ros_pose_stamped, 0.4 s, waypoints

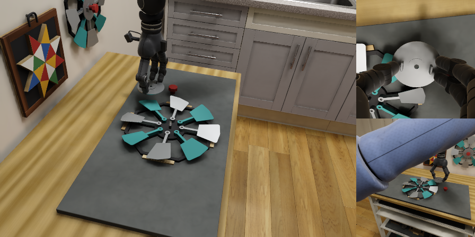R 526 -782 89, -1 -1 -100, -69 -72 1, 60, tips 0 -39 177, 15 42 178, -15 44 178. Base. Camera 804 35 609, -34 -71 -61, -92 38 7
pose: {position: {x: 0.5263, y: -0.7824, z: 0.0894}, orientation: {x: 0.928, y: -0.373, z: -0.002, w: 0.004}}
gripper: {position: 0.0595}
thumb: {thumb_x: 0.0000, thumb_y: -0.0389, thumb_z: 0.1766}
index: {index_x: 0.0152, index_y: 0.0425, index_z: 0.1782}
middle: {middle_x: -0.0152, middle_y: 0.0437, middle_z: 0.1781}
base: {forward: 0.0000, left: 0.0000, turn_left: 0.000}

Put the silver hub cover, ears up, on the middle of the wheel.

pose: {position: {x: 0.5209, y: -0.6705, z: 0.0867}, orientation: {x: 0.951, y: -0.310, z: -0.004, w: 0.001}}
gripper: {position: 0.0446}
thumb: {thumb_x: 0.0000, thumb_y: -0.0249, thumb_z: 0.1729}
index: {index_x: 0.0152, index_y: 0.0316, index_z: 0.1763}
middle: {middle_x: -0.0152, middle_y: 0.0342, middle_z: 0.1764}
